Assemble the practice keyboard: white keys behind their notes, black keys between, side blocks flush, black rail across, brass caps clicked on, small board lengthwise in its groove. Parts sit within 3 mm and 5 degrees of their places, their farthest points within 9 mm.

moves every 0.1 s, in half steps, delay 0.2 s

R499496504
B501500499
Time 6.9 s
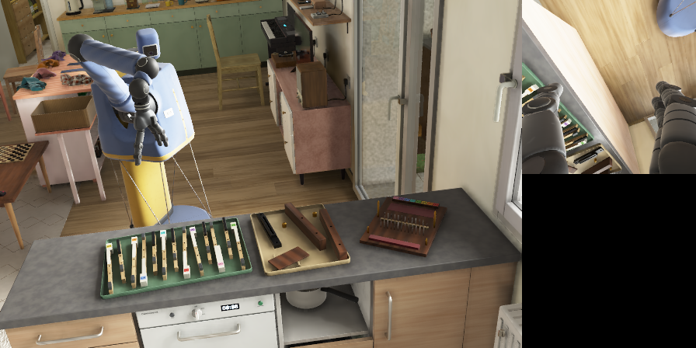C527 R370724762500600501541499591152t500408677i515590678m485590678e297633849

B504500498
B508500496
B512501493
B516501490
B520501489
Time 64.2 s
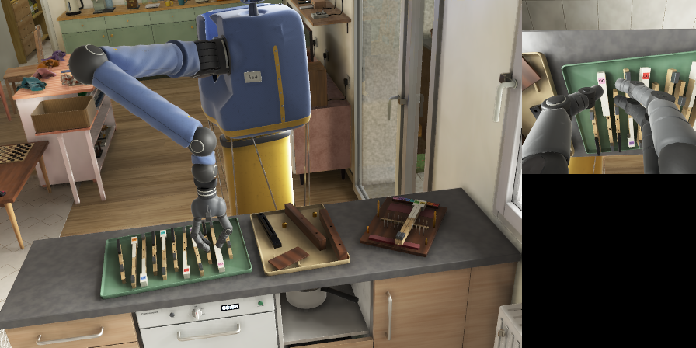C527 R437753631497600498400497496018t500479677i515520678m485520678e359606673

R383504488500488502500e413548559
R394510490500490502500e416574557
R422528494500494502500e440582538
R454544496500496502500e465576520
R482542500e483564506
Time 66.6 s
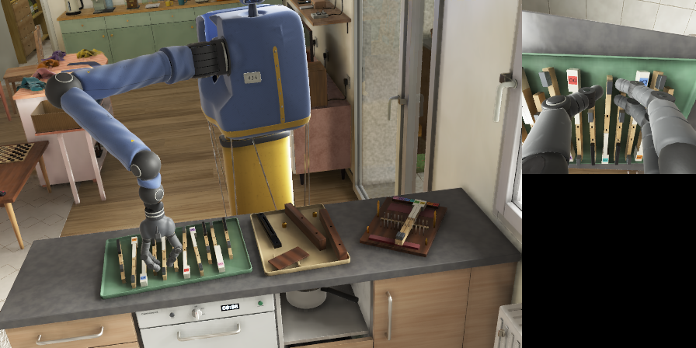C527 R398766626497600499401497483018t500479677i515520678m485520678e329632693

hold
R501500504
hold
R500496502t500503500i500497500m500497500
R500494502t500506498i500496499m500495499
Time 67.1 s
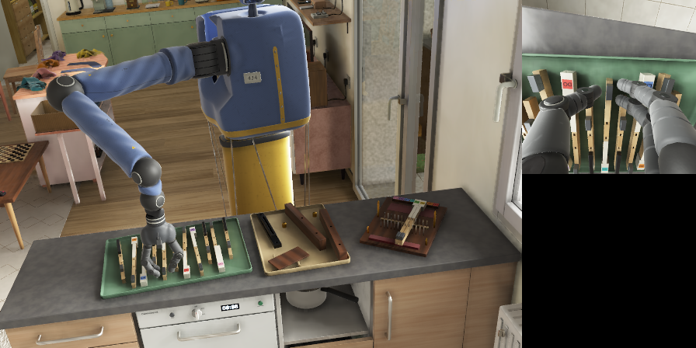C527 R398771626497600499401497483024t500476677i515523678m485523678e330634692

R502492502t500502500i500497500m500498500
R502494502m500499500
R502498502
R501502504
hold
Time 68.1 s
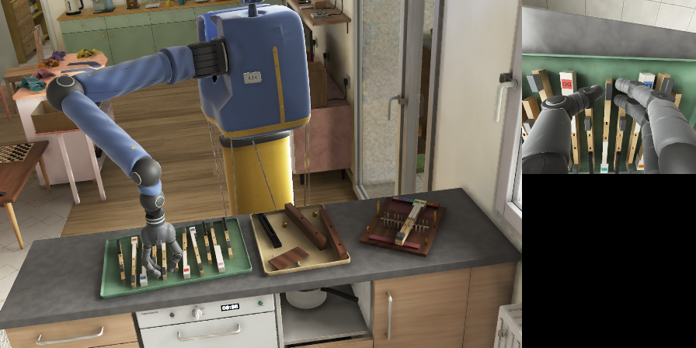C527 R398771626497600499401497483017t500479677i515519678m485519678e330634692

Rt500503500i500495500m500495500
Rt500505497i500496498m500496498
Rt500516492i500488494m500488494
Rt500526486i500481491m500480491
R502494502t500529485i500479490m500478490
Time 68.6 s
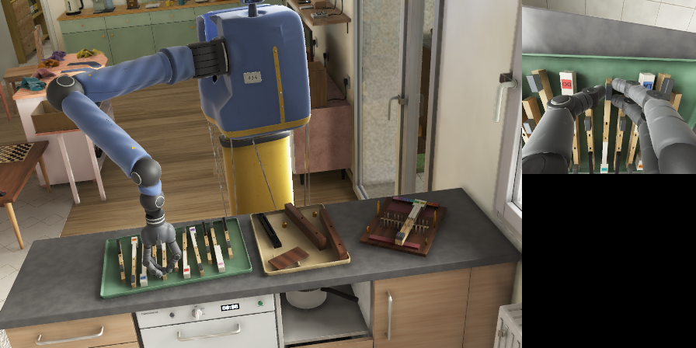C527 R398771626497600499401497483007t500484677i515514678m485514678e330634692

R502484502t500528485
R502470502i500479490
R501454504
R501442504
R502444502e497476506
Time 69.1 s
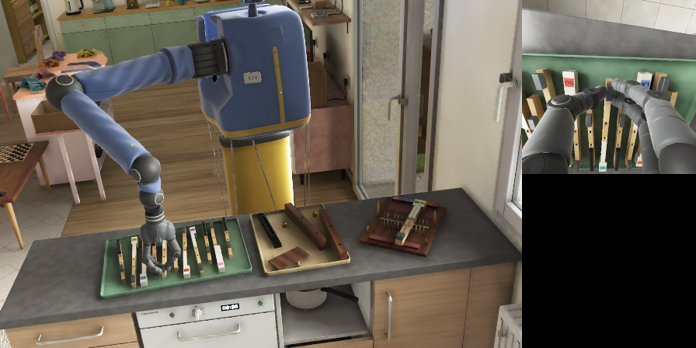C527 R398767626497600499401497483004t500487676i515513677m485513678e329633693

R502456502502500502500e502482498
R502474502
hold
R502498502
hold
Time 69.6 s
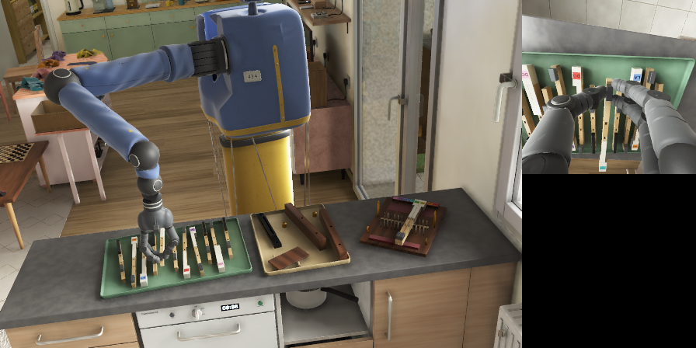C527 R398757626496600499401496483004t500487676i515513677m485513678e327629695

R502494502
R502482502
R502468502
R501448504
R507434505
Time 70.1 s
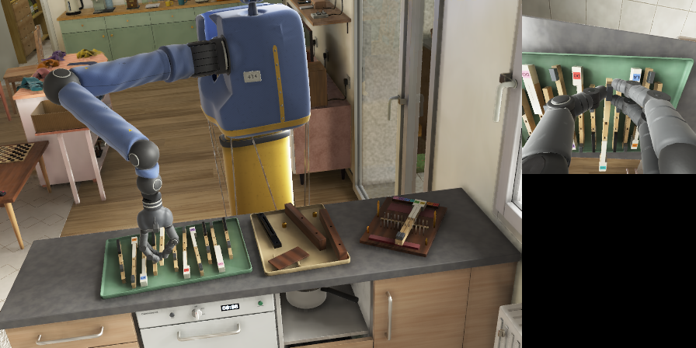C527 R398755626496600499401496483004t500487676i515513677m485513678e327629695

R531426506500502500500e509472495
R561430508502504500500
R593452513502508500500
R617482514502512500500
R629498517502512502500e578486428
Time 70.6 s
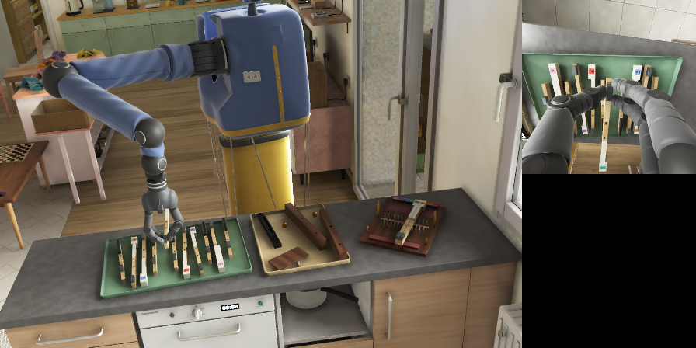C527 R404740627497600499401496485004t500487676i515513677m485514678e328623694

R629498517502512500500e580484432
R626496521502512500500e587476435
R626496521502512500500e597466436
R627494519500512500500e599472441
R629494517500512498500e598488445
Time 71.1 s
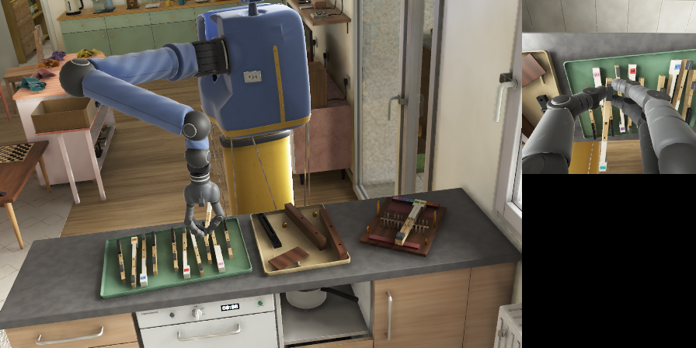C527 R437739631495600500400495496004t500487676i515513677m485513678e350617677

R627496517502512498500e598500449
R627498517502512498500e603504451
R627498519500512500500e603506455
R627496519500512500500e606506460
R625496519500512500500e604508466
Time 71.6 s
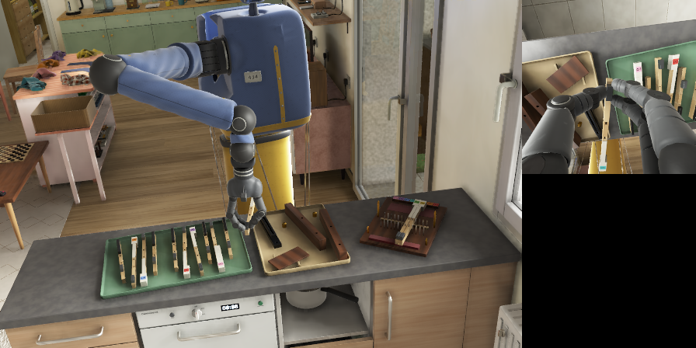C527 R474738635495600502400495508004t500487676i515513677m485513678e378612661

R629496519500512498500e607510470
R629496517502512498500e610512474
R627498517502512500500e612514479
R625496517500512500500e611512485
R623496519500510500500e616482495
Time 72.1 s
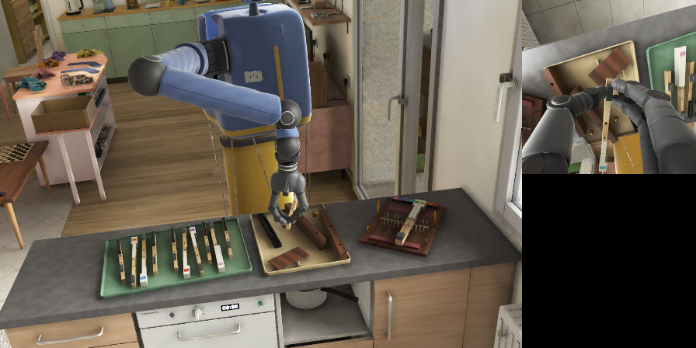C527 R508738639495600503402494519004t500487676i515513677m485513678e409613652

R621496518500510498500t500526486m500478489e621478502
R625496519500512498500e617498504
R627498519500512500500
R627498517500512500500
R627496517500512500500
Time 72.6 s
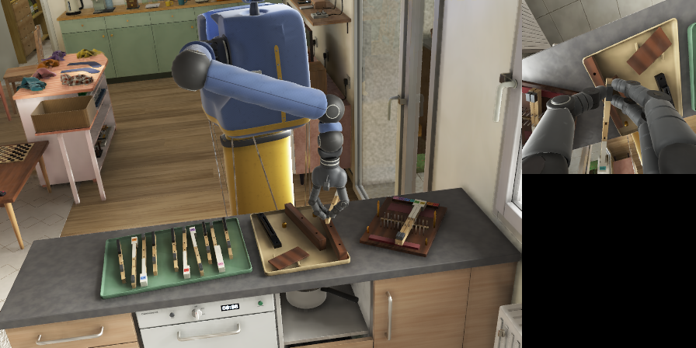C527 R541738644495600504405494530004t500487676i515513677m485513678e442611651

R627498517500512498500
R627498517498512498500
R623498519498512500500e616516536
R612512519500510500500e617504544
R595530515500508498500e603510542
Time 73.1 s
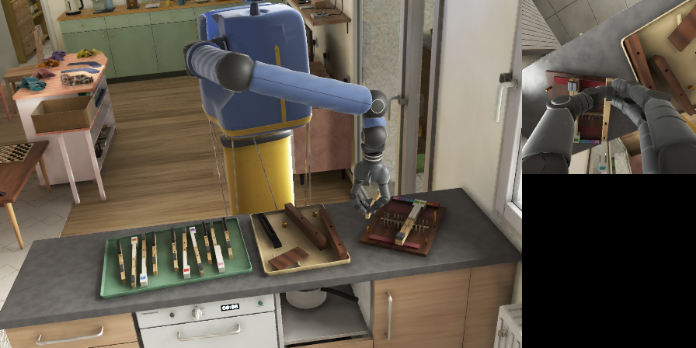C527 R575738647495600505409493540004t500487676i515513677m485513678e473617656

R557546508498506498500
R522556503
R502550500
R496534499
R498518502
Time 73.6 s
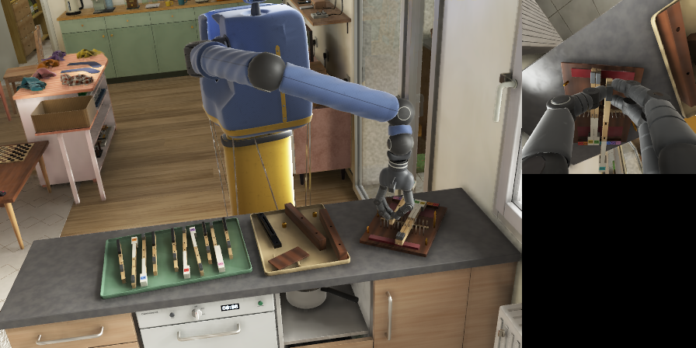C527 R592749650495600506411493545004t500486676i515513677m485513677e495621664

R499508504
R499502504
hold
hold
hold
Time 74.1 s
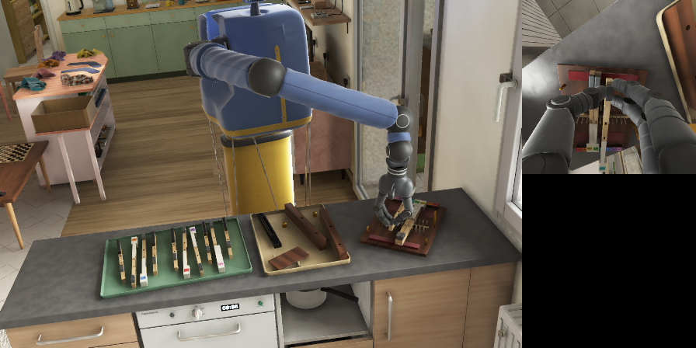C527 R592754650495600505411494545004t500486676i515513677m485513677e495625664

hold
R500498502
R498498502
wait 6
R501502506496500501500
R503506508489500505500
R505506511489500507500
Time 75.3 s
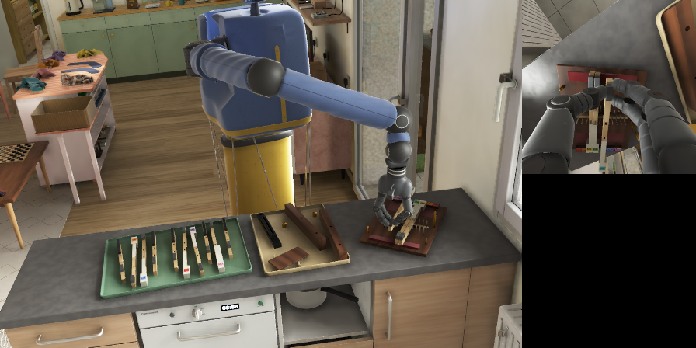C527 R591754650495600505411494545004t500486676i515513677m485513677e495625664

R505506511491498505500
R503514506
R500520502498500502500
R500520502496502501500
R501516504494500501500
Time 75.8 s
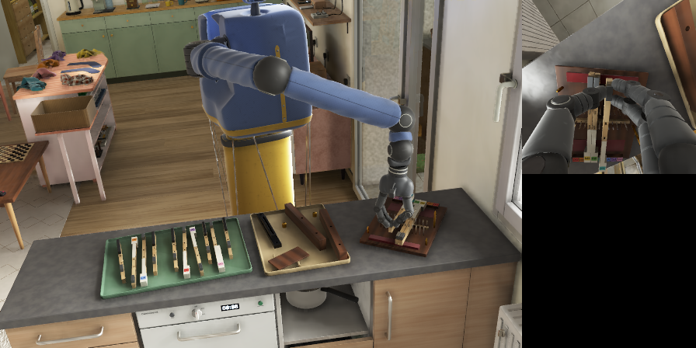C527 R592756651492600498411494545004t500486676i515513677m485513677e500625666

R501508506496500501500
hold
hold
R500498502t500520491i500483493m500483493
Rt500507497i500494498m500494498
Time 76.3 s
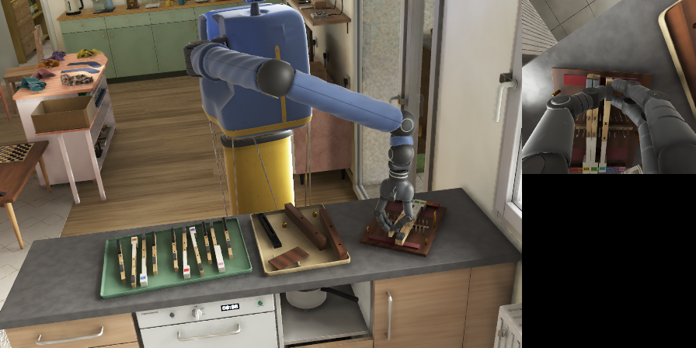C527 R592760651490599495411494546004t500486676i515513677m485513677e502627667

Rt500499500i500501500m500501500
Rt500498500i500502500m500502500
Rt500497500i500503500m500503500
hold
hold
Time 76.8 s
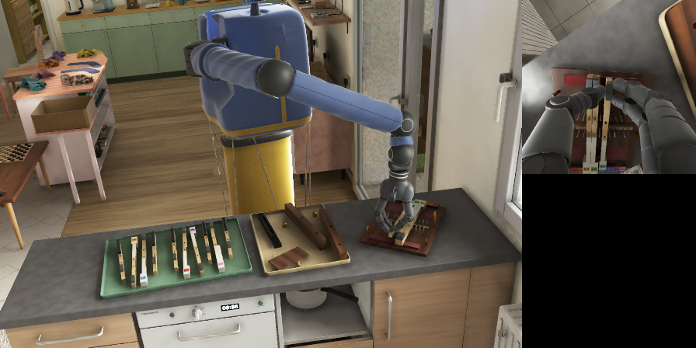C527 R592761651490599495411494546009t500484676i515515678m485515678e502628667

Rt500499500
Rt500499500i500501500m500501500
Rt500498500
Rm500501500
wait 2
R500484502
R498470502t500498500i500502500m500502500
R490452503
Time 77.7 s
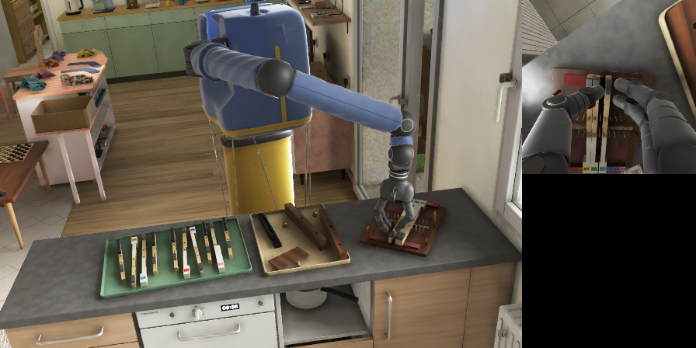C527 R592760651490599495411494546015t500480676i515518678m485518678e502628667

R473444502500498500500t500499500
R439454500500494500500
R406474497502492500500
R385490497502490500500e396474460
R373498497502488500500e388478461
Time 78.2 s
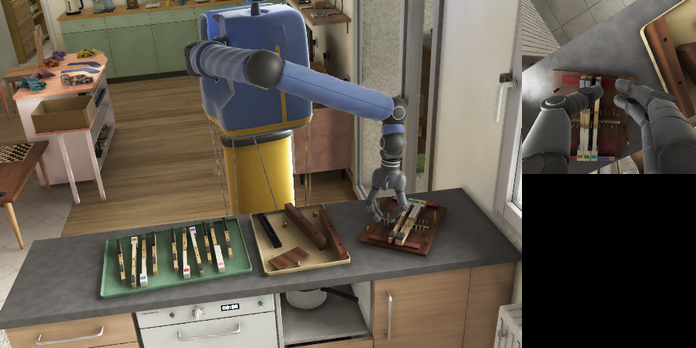C527 R583749651491599494410494543018t500479676i515520678m485520678e494619664

R371500497502488498500e384484464
R375502497504490499500e383486470
R373502499504490501500
R375500499502488500500
R375500497502488500500
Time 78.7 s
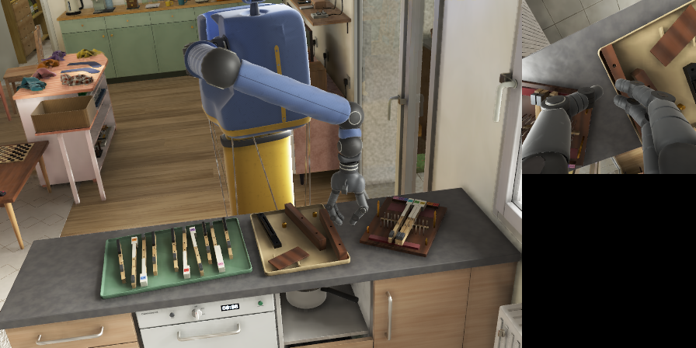C527 R549750649493600495406495534018t500479676i515520678m485520678e463612654

R375500497502490500500
R375500497502490500500e387492499
R373500497502488502500e386488505
R377500498502488500500e386490511
R375502497502490500500
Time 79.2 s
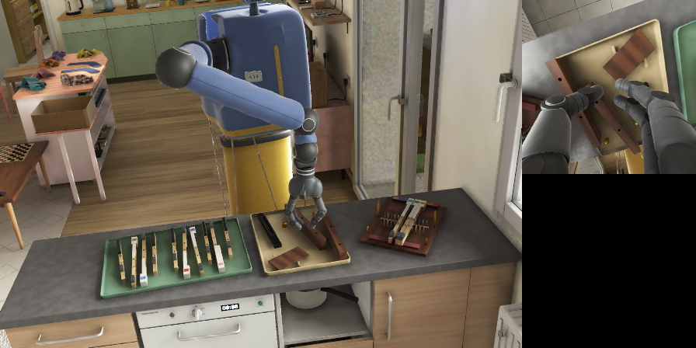C527 R515750648494600495403496524018t500479676i515520678m485520678e430609651

R375500497502490500500
R375500497502488500500
R375500497502488500500e383498533
R377500498502490502500e384498537
R377498498502490502500e385502543
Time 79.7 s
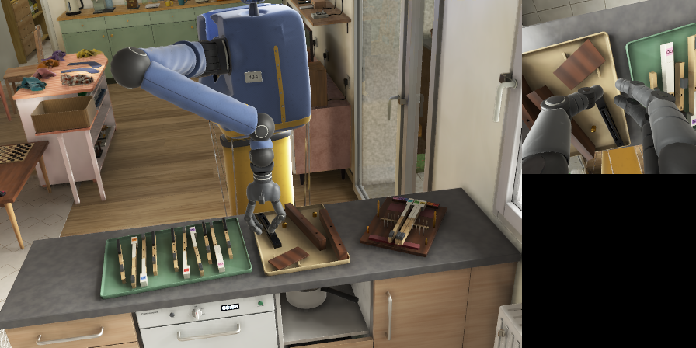C527 R481751646496600496401496513018t500479676i515520678m485520678e397607656

R375500497502488500500e382506551
R377500496502488500500e386508555
R376500495502490502500e387512559
R375500497502490502500e392514564
R375500497500488500500e393514572
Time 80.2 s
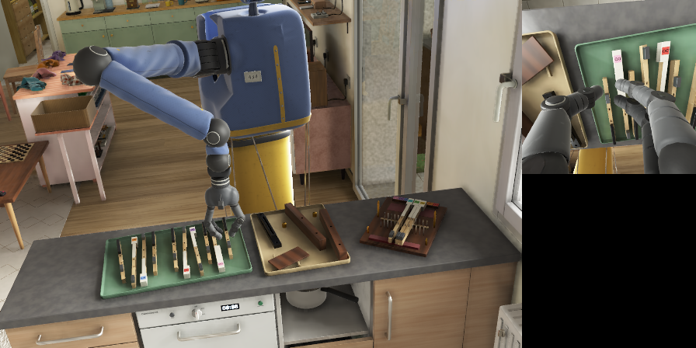C527 R447752645496600498400496502018t500479676i515520678m485520678e365607669

R375500497500488500500e397518577
R375500497502490502500e405522576
R376500495502490502500e413526577
R377502496502488502500
R385506497500488502500e419556580
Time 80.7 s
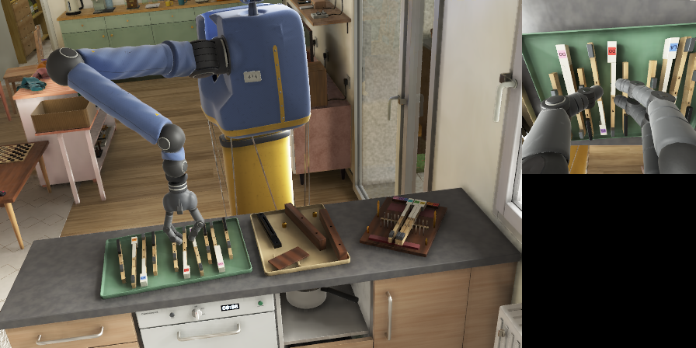C527 R416752644497600499400497493018t500479676i515520678m485520678e336611689

R402512497500492502500e430580569
R428530498500494502500e453580546
R460544501e479562519
R486542500e496544501
R500530502500500502500e501530496
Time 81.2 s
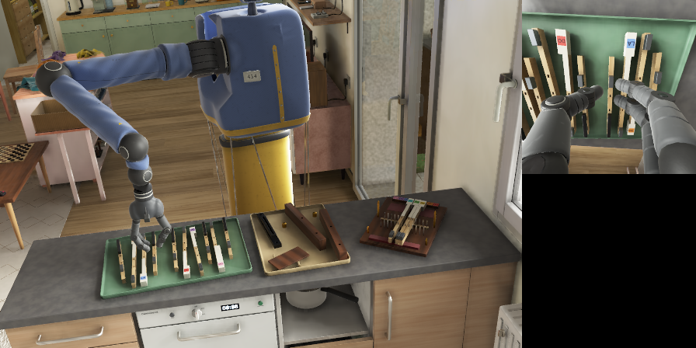C527 R387758642497600500401497483018t500479676i515520678m485520678e317626708

R502516502e500520498
R502508502e498518502
hold
hold
hold
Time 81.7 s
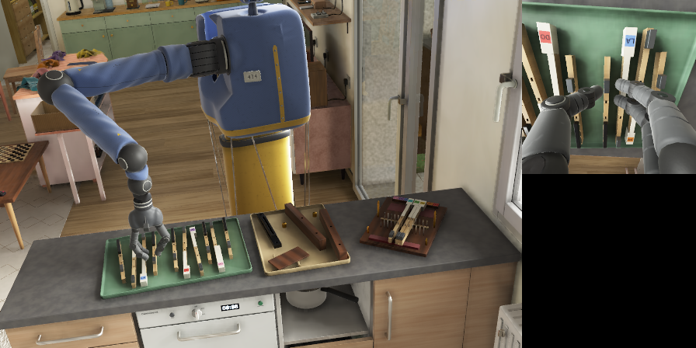C527 R386765642496600500401497483018t500479676i515520678m485520678e316633709

hold
hold
hold
R504496503
hold
hold
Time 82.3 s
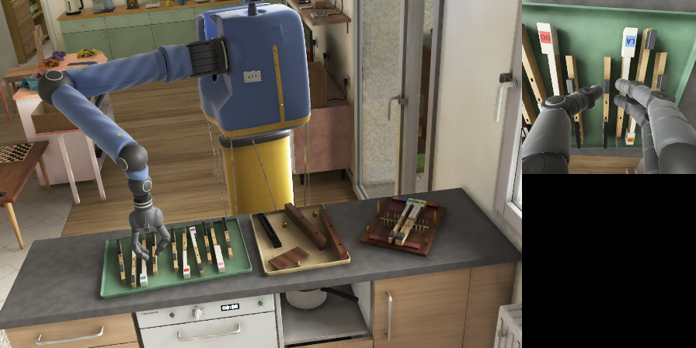C527 R386765642497600500401497483018t500479676i515520678m485520678e316634709

hold
R505510505500498500500e500512498
R507522505500496500500e501522496
R505528505e503522494
R502522502e503518496
R502512502e498510502
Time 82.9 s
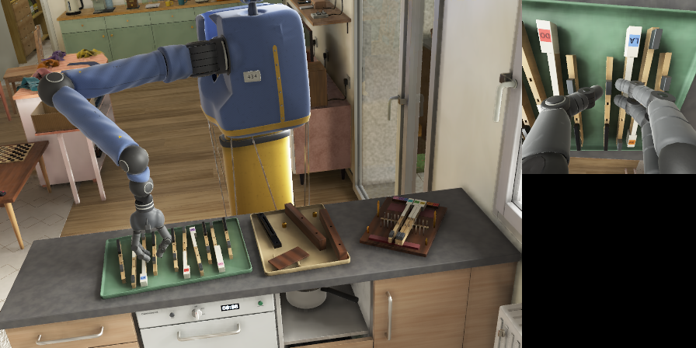C527 R387767643497600500402497482018t500479676i515520678m485520678e316636708

hold
hold
Rt500504500i500496500m500496500
Rt500505500m500495500
Ri500496500m500495500
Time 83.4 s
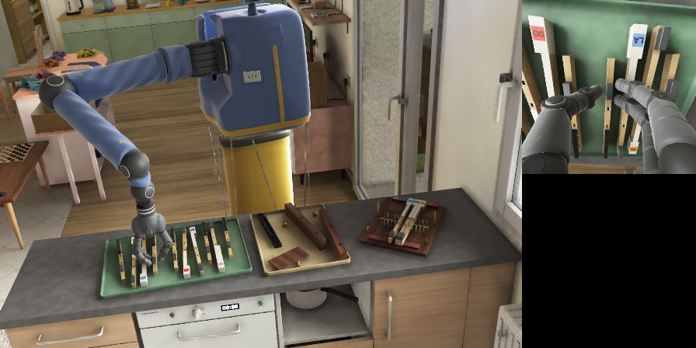C527 R387771642497600500402497481018t500479676i515520678m485520678e317638707

Rt500505500i500495500m500495500
Rt500505500m500495500
Rt500499500i500495500m500499500
Rt500510495i500493497m500492496
Rt500521490i500485493m500483492
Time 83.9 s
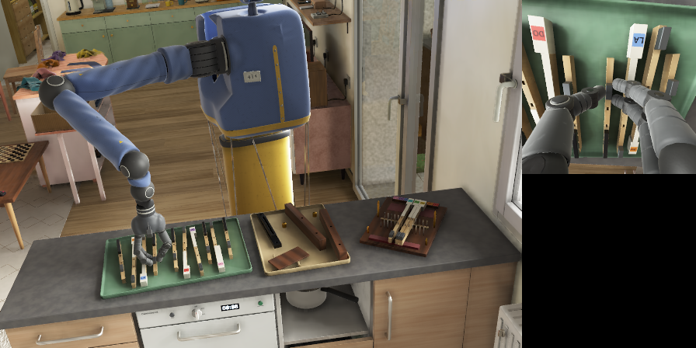C527 R387771642497600500402497481008t500484677i515515678m485515679e317638707

R502496502t500530484i500480490m500478489
R502486502t500528485
R502470502i500479490m500478489
R502452502
R504442503
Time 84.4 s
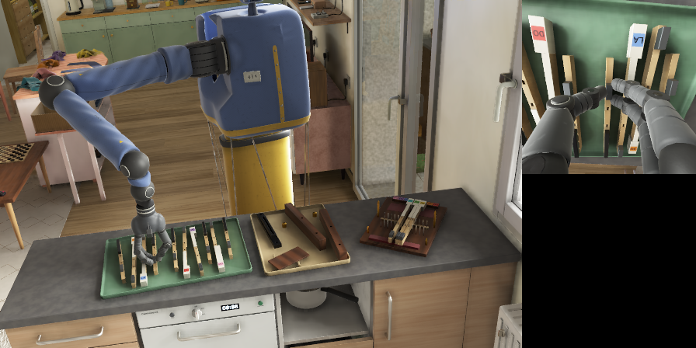C527 R387770642497600500402497481004t500486676i515513678m485513678e316637708

R504446503
R502456502
R500476502
R502490502
hold
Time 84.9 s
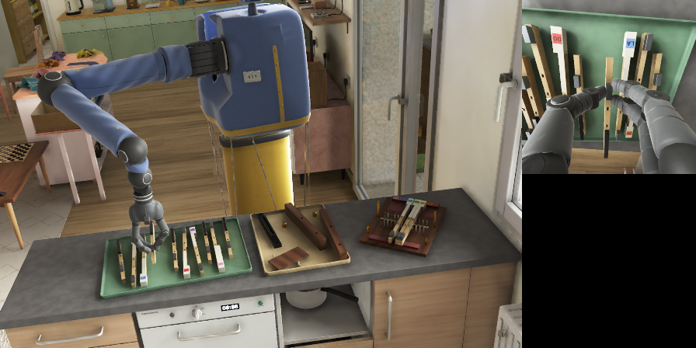C527 R387758642497600499402497482004t500486676i515513678m485513678e314635711

hold
R502484502
R502468502
R501446504e495484509
R505432505
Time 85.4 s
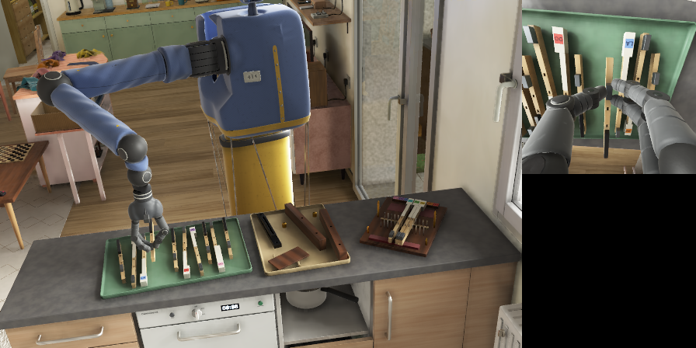C527 R387756642497600500402497482004t500486676i515513678m485513678e314635711

R532424504500502500500
R564430507500506500500
R600454507500508502500e545470439
R622484510502510502500e561470419
R632496510502512500500e581458410
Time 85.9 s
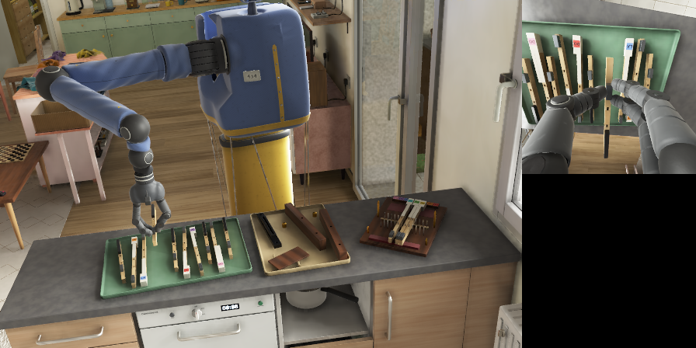C527 R393740643497600499401497483004t500486676i515513678m485513678e315630710

R634498512502512500500e587456411
R630494511500512500500e588468417
R629496513500512498500e591478421
R627496513500512498500
R630496511500512500500
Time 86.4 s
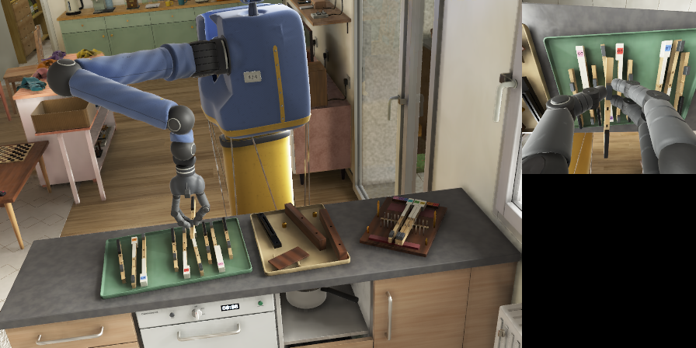C527 R427738645495600499400495494004t500486676i515513678m485513678e337619686

R630498511500512500500
R630498511500512498500e609494438
R631496514500512498500
R630494511500512500500
R628496511500512500500
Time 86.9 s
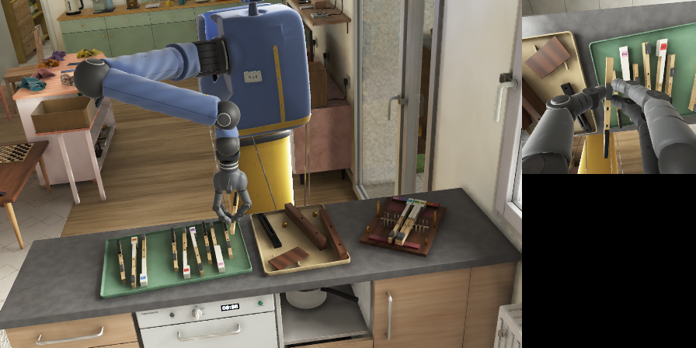C527 R461738647495600500400495505004t500486676i515513678m485513678e367615666

R630496511500512498500e614504461
R627498513500512498500e617502467
R630496511500512500500e621508470
R630496511500512500500e622512476
R630498511500512500500e617508483
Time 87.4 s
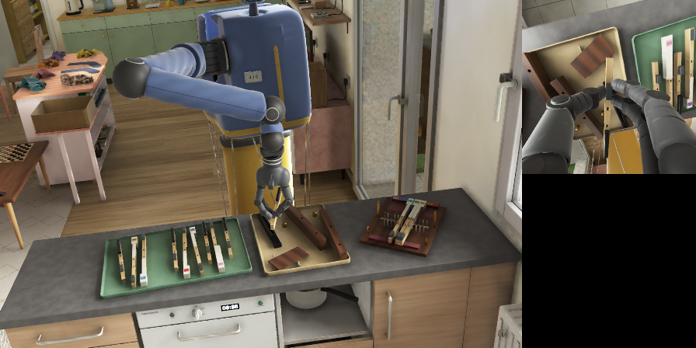C527 R496738650494600501402494517004t500486676i515513678m485513678e400615654

R626498511498512500500
R626496511498512500500e619492498
R624496511500512498500e624478507
R624496511500512500500e620488510
R626498511498512500500e619506514
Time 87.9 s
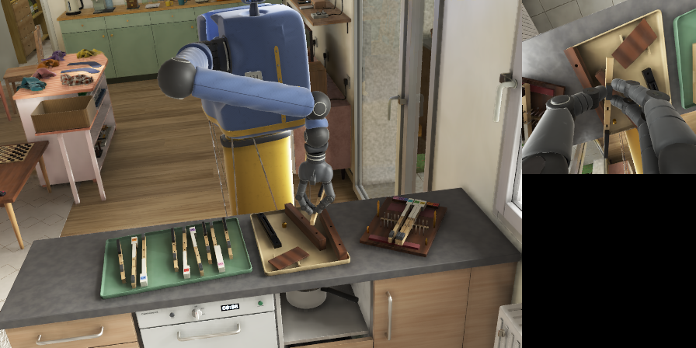C527 R530738652493600502404493528004t500486676i515513678m485513678e434615650

R628500511498512500500
R626498509498512498500
R628496511500512498500
R628496511498512500500
R628498511498512500500e625516545
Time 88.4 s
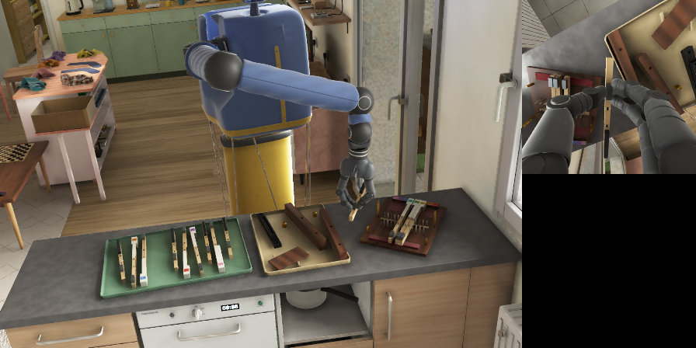C527 R564738654493600503408493539004t500486676i515513678m485513678e467615655

R615514512498510500500e620504553
R598532509498508500500e604512550
R562548506498506498500e568532531
R526558503e531548510
R502552498e508542499
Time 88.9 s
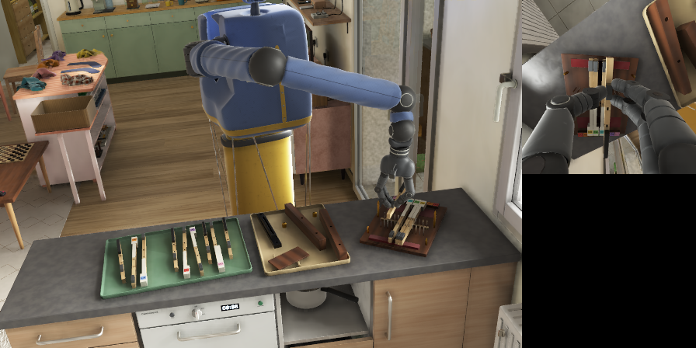C527 R596741657492600503413492548004t500486676i515513678m485513678e499618667

R494536499
R496520501
R499510504t500526486i500478489m500478490
R499504504
hold
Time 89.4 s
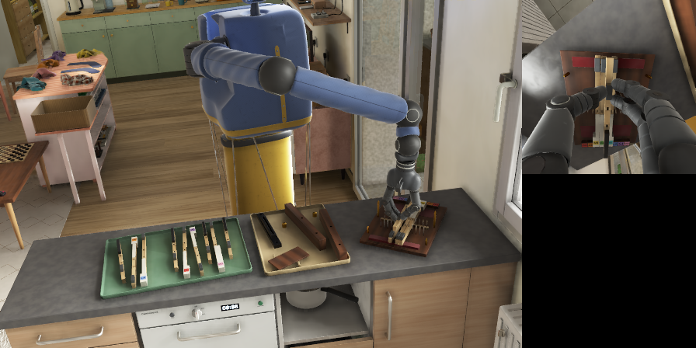C527 R599753657493600503413493549004t500486676i515513678m485513678e504626668

hold
hold
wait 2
R497498504
R496498503
hold
